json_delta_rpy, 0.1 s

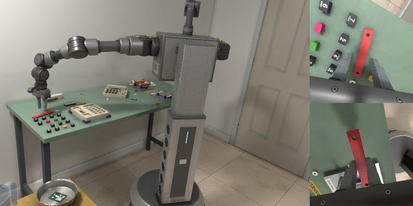R 466 -166 88, 0 0 -100, -90 -44 0, 20. L 92 844 54, -1 0 -100, 72 69 -1, 41. Base. Camera -1465 615 692, 90 -27 -35, -25 -96 10

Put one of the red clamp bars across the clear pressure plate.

{"right": {"position": {"x": -11.2, "y": 23.0, "z": 0.1}, "rotation": {"roll": -0.2, "pitch": 0.1, "yaw": 1.1}, "grip": 0.09}}
